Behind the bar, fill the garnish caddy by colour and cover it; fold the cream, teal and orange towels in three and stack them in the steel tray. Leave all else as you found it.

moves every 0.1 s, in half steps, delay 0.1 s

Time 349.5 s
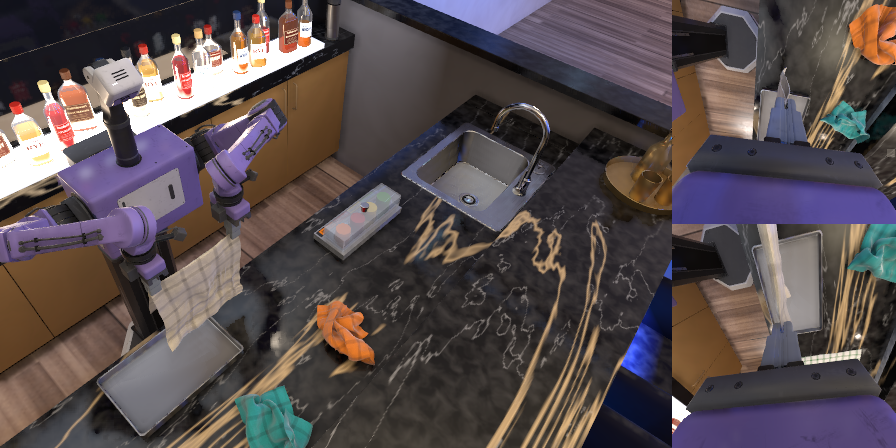C547 R416733409500600500575500434003e336698406 L454733454500600500576500435003e471697535

R428504450 L431504449
R429506448 L429506448
R427508447 L429508448
R427508447 L427508447
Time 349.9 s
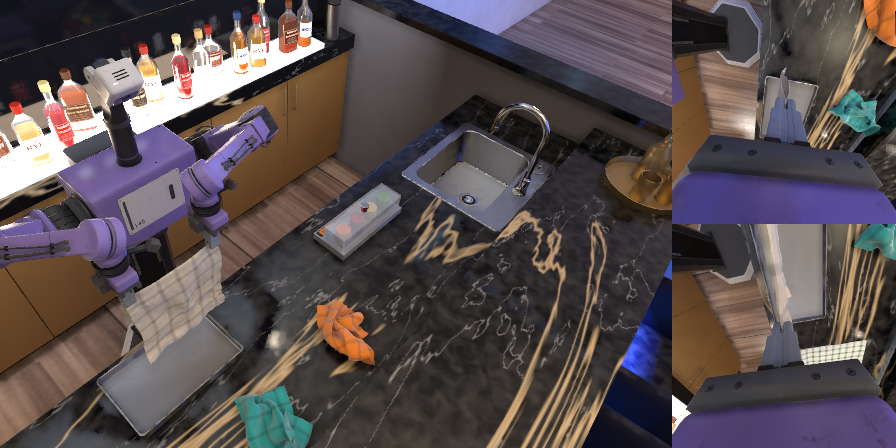C547 R404734400500600500575500434003e324702405 L443733445500600500576500435003e465697525

R429510448 L428510450
R434512452 L433512454
R440512457e459538494 L440512457
R453510468 L454510466
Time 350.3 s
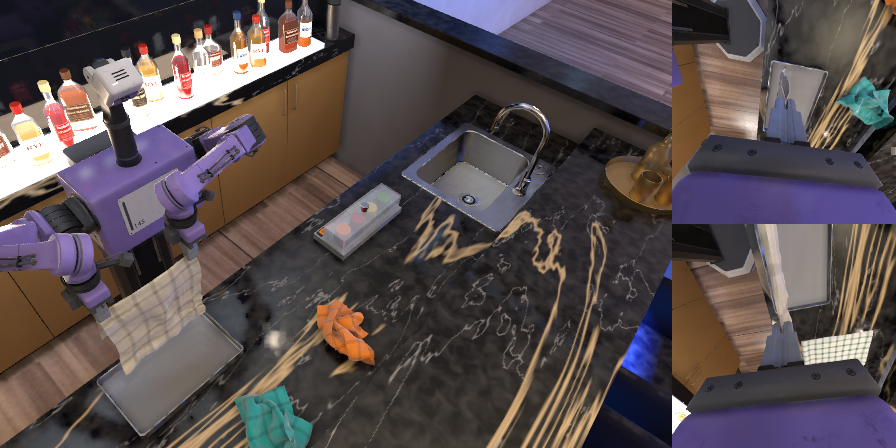C547 R392735391500600500575500434003e315707405 L431735437500600500576500435003e458698516

R467506476 L465508475
R482502487 L482504487
R494500495
L500498500
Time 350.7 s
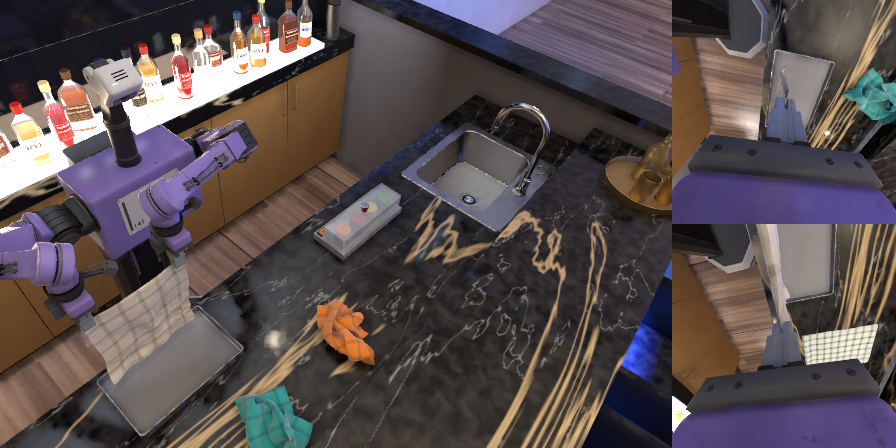C547 R386737387500600500575500434003e310712404 L425737432500600500576500435003e453699510

hold
R500500500
L500500500
hold
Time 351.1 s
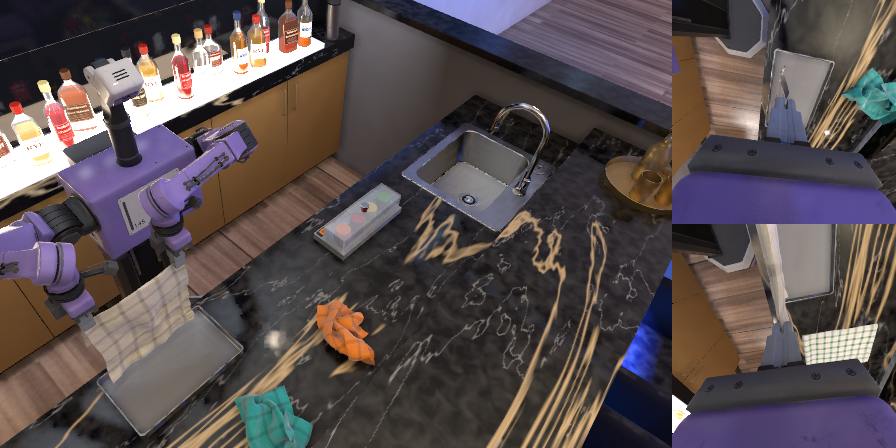C547 R386737387500600500575500434003e310711404 L425736432499600500576500435003e452699510

hold
hold
hold
hold
hold
